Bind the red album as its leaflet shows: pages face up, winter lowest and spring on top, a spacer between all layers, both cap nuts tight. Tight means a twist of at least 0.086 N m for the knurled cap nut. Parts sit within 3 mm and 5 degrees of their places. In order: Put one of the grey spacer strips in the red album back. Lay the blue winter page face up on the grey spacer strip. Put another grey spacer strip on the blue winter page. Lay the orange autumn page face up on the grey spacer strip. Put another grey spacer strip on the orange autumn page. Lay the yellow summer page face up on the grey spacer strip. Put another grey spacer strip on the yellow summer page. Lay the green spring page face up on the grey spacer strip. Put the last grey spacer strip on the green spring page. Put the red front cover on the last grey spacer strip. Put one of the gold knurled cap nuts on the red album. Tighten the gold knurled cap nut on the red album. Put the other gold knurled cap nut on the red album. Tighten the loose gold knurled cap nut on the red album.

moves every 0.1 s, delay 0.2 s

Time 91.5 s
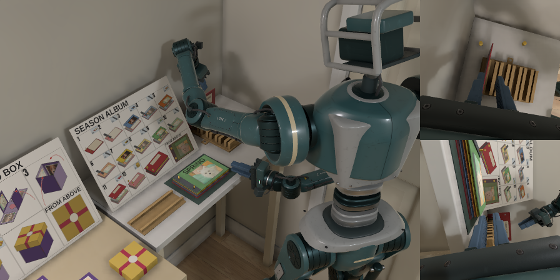C538 R517779567414502551493401492013e635761556 L491748643528591532576500434022e492716555

L501516505
R500500500 L502524507
L502527508
L501526505
L501523502
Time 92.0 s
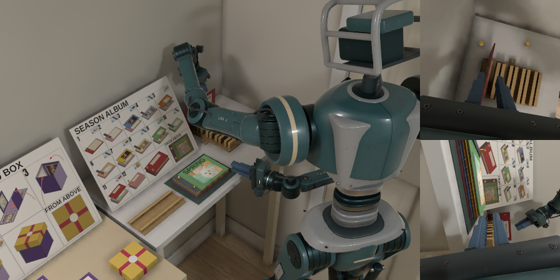C538 R517779567414502552493401492013e635761556 L492754645528591532576500435022e494716556

L500516501
hold
hold
L500499500500500500478
hold
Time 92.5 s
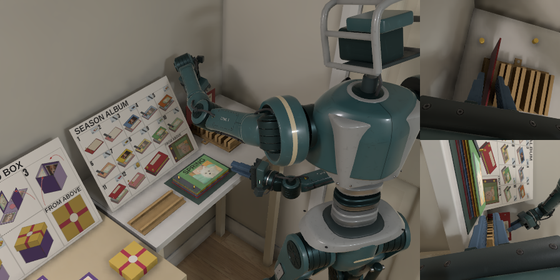C538 R517779567414502552493401492013e635761556 L492764646528591532576500434022e497718557

L500500500
hold
hold
hold
L500498500
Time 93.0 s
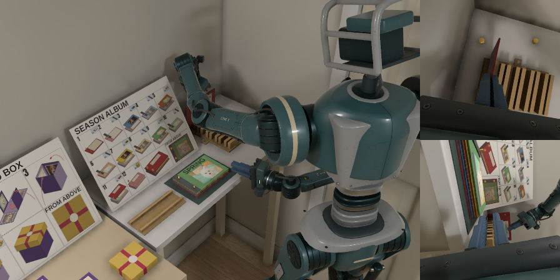C538 R517779567414502551493401492013e635761556 L492764646528591532575500434002e497718557

L500490500
L500478500
L500467499
R500498500501500500500 L502462498
R501488501504499502500 L511462491e494500495
R502476502508498504500 L522467481
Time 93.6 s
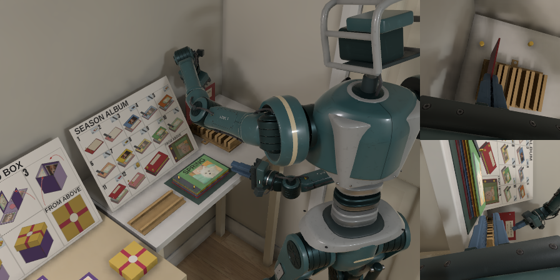C538 R517779567414502551493401492013e635761556 L492756646528591532576500434002e495716557

R503472504512497507500 L530479471
R503473504515496509500 L535490464500501499500
R504478504516496509500 L531496456500502496500
R504483505516496509529 L521495451500503492500
R505487504516496509500 L509495448500504489500e479516459
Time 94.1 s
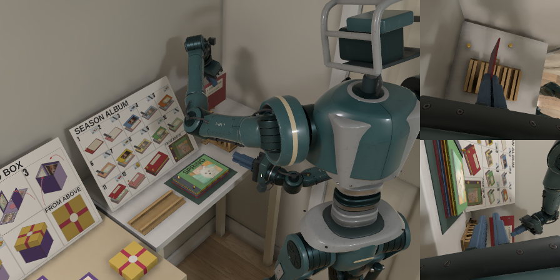C538 R518768568413486547503403475013e637759561 L504741635528590533576501435002e490722549

R505487504516496509500 L499495447500505487500e477511453
R505487504516496509500 L493495447501505486500e480510450
R504487503516496509500 L491495447501505486500e485510449
R505488503516496509500 L490495447501505486500e489508449
R505488503516496509500 L489494447501505486500e491505448
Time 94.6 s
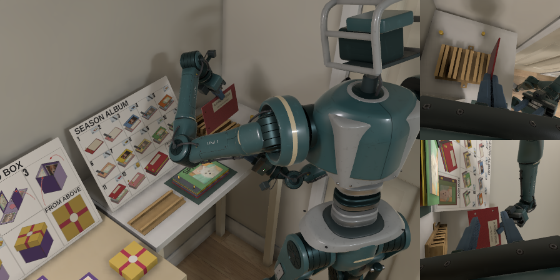C538 R521760570415459532521417449042e635754570 L508738607547582532570488430002e479731526

R505488503516496510500 L489494446502505486500e489496443
R505489502516496509500 L490494447502505486500e494495445
R506489502516496509500 L490493448501505486500e502499452
R506489502516496509500 L490494452501505487500e504498456
R505490502515496509500 L491496462501504490500e504497466
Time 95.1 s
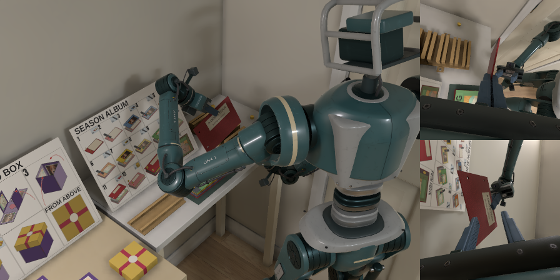C538 R524754572422438509538441429042e630749576 L502734579568567530559473424002e474732496

R505491502513497508500 L494497473501503493500e504497477
R503495501508498504500 L497498486e502497488
L499499496500500498500
L499500500500500499500
hold
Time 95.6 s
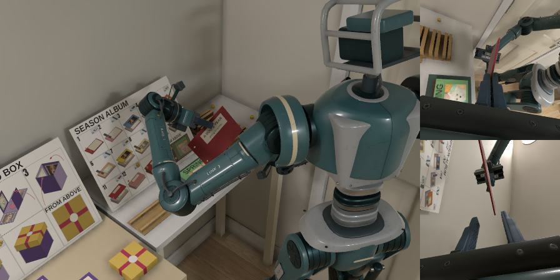C538 R526749573431428488550466420042e625744578 L499732561579555527550466420002e477731481

R500499500500500501476
R498493496499500501500
R494487492
R491485493499500500500
R489485495
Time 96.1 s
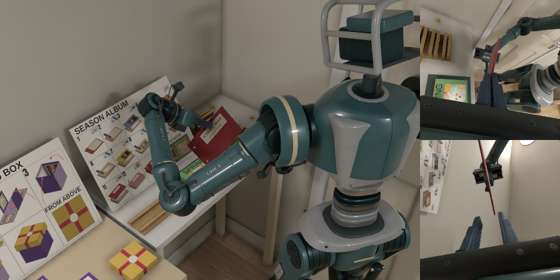C538 R526748572432428488550466421027e624744578 L499732561580554527550466420002e477731481

R489486497
R490488498
R494493499
hold
hold
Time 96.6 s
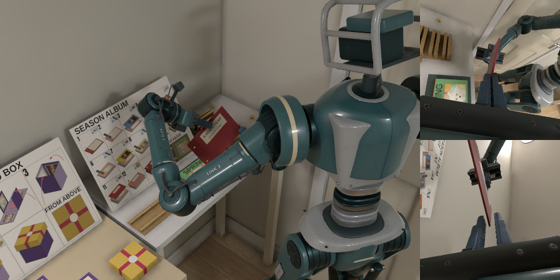C538 R521741569432428488550465421018e622742579 L499732561580554527550466420002e477731481

R500501500500500500482
hold
hold
hold
hold
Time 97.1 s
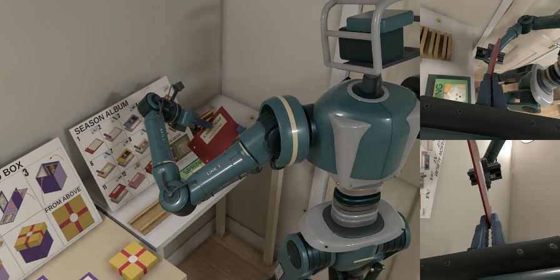C538 R520740569432428489550465421003e622742579 L499732561580554527550466420002e477731481

hold
L500500500500500500526
hold
hold
hold
hold
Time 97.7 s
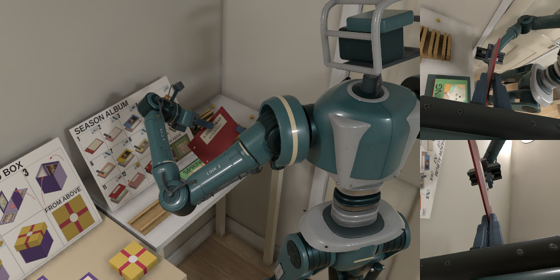C538 R520740569432428488550465421002e622742579 L499732561580554527550466420017e477731481

hold
L496497499e497495497
L488491496e492485494
R499502501497501499500 L482491493499497501500e493484491
R497508502491502496500 L480497492497492502500
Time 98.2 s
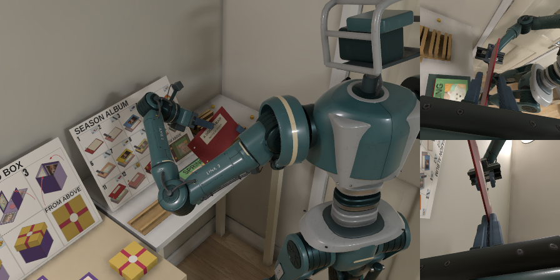C538 R520740569432428488550465421002e622742579 L497731560580554527550466420028e476730480

R496514502487503493500 L483504492496488503500
R495515503485504492500 L488510492495485504500
R495516503485504491500 L490514493494484504500
R495517503485504491500 L490515493494484504500
R495517503485504491500 L489515493495483504500
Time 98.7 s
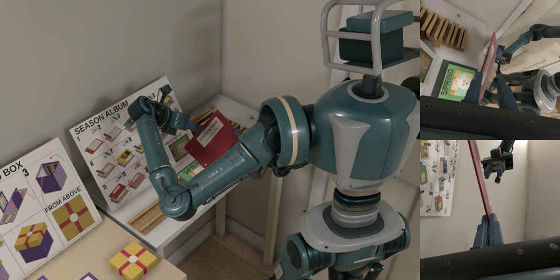C538 R518746570424435506542445428002e625746576 L488732556570560538566464434028e477729474

R495517503484504491500 L489515492495483504500
R496517503484504492500e505508491 L490514492494484504500
R496517502485504492500 L490514492494484504500
R495517502485504491500 L489515492495484504500
R496518502485504491500 L489515492494484504500
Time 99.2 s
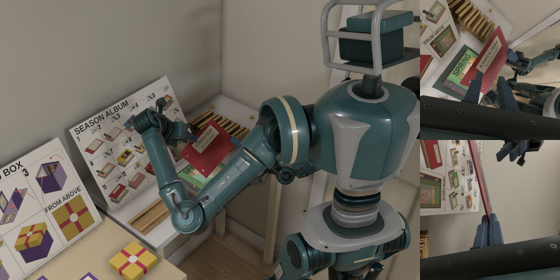C538 R515755572416453529525421445002e629751571 L483740552551569550585464462028e485734465

R496518502485504492500 L489514492494483504500
R496518502484504492500 L489515491494483504500
R496518501484504491500 L489515491495484504500
R497518501485504491500 L489514491495484504500
R497517501485504492500 L489514491494484504500
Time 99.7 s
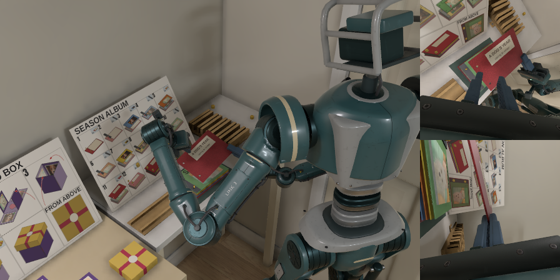C538 R513764573413476544509406466002e631756564 L477748547531578555594468492028e493737458

R497516500486504492500 L489514490494484504500
R498512500490503494500 L489514490494484505500
L489514490494484504500
R500502500499500500500 L490514490495483504500
L489515490495483504500
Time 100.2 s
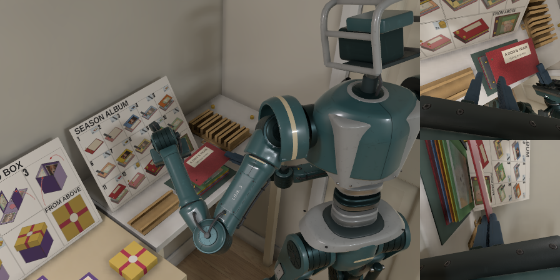C538 R511773573415502553492401492002e631760557 L470756541505586551594478526028e499738453

L489514489494484504500
L489514489494484504500
L489514489494483504500
L490514489494483504500
L490513489495484504500
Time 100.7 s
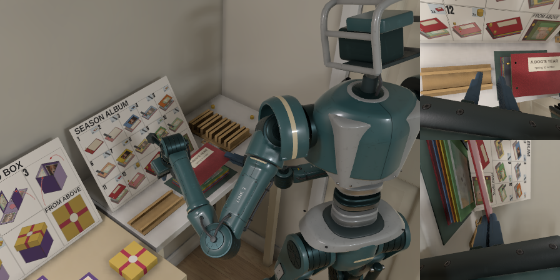C538 R511773573415502553493401492002e631760557 L465763536486590542584488553028e504739450

L491512489495486504500
L493509492496490503500
L497503497498495502500
hold
L500500500500500500500
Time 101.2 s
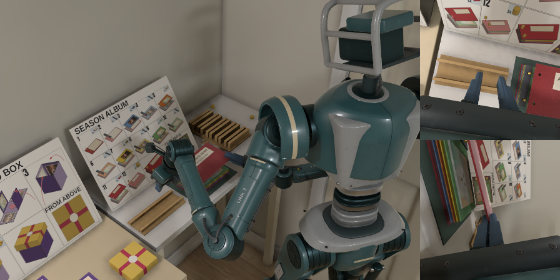C538 R511773573415502553493401492002e631760557 L460770530470591527566500575028e506740450

hold
R498501498
R493503494500499500500
R492506493
R495507496
R499508499
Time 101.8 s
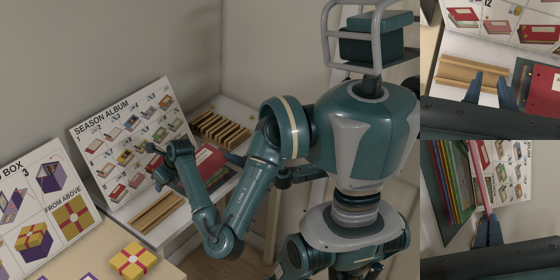C538 R510773572415502552493401491002e630760556 L460770530469591527566500575028e506741450

R500509500e498497505
R500508500e498496507
R500503501e499498504
Re501500501
hold
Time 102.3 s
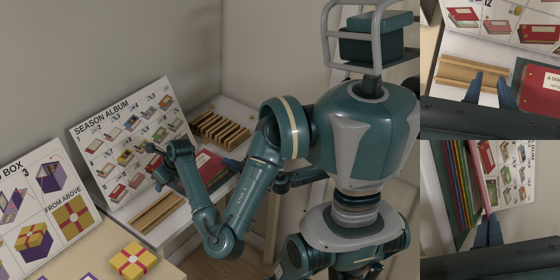C538 R509778571415502552493401491002e628759557 L460770530469591527566500575028e506741450

R500500500
R500500500500500500510 L503500504500501500500
L509500512500502500500
R503500498 L515500522500504500500
R509500495 L522500532500506500500
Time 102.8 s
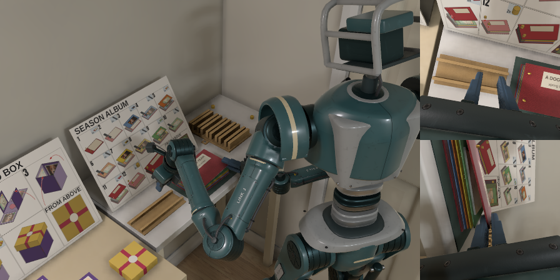C538 R509778571414502552493401492012e628759557 L461770532469591527566500575028e506741451

R514500492 L526500538500507500500
R516500490 L528499540500508500500
R514499489497500499500 L529499540500508500500
R510498490492501497500 L529499541501508500500
R505497493492501496500e505501499 L522500532501506500500
